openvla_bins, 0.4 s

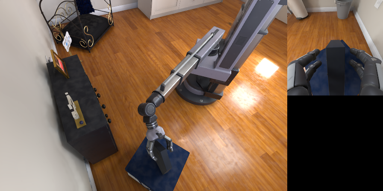R 96 301 801, 33 93 14, -89 35 -28, 78, tips 18 -47 147, 18 47 147, -18 47 147, -18 -47 147. Camera 1225, 3 -58 -82

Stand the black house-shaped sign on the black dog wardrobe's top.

127 141 146 128 128 128 157 128 128 128 128 128 128 128 128 128 128 128 128
